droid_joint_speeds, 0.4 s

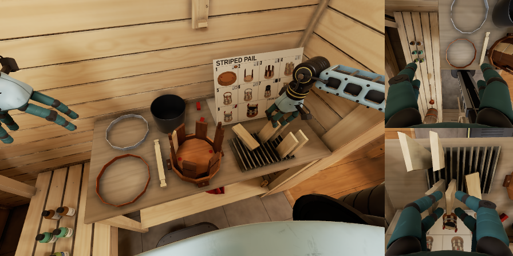R joints 91 85 -104 102 -93 77 108, 416 -443 962, 0 0 -100, 1 100 0, 21, tips 18 -19 131, 19 19 131, -19 19 131, -19 -18 131. L joints 116 62 -100 109 106 -98 137, 434 263 1153, 0 0 -100, 0 -100 0, 112, tips 19 66 131, 19 -66 131, -19 -66 131, -19 66 131. Torso joints 771. Base. Head -15 54. Camera 124 -20 1461, 56 -15 -81, -26 -96 0

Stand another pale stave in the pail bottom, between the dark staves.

[-0.03, -0.05, 0.01, 0.08, -0.03, -0.01, 0.15, 0.81, 0.000, 0.000, 0.000, 0.000, 0.000, 0.000, 0.000, 0.000, 0.000, 0.000, 0.000, 0.000, 0.00, 0.00, 0.00, 0.00, 0.00, 0.00, 0.00, 0.00, 0.000, 0.000, 0.000, 0.000, 0.000, 0.000, 0.000, 0.000, 0.000, 0.000, 0.000, 0.000, 0.000, 0.000, 0.000, 0.000, 0.00, 0.00]
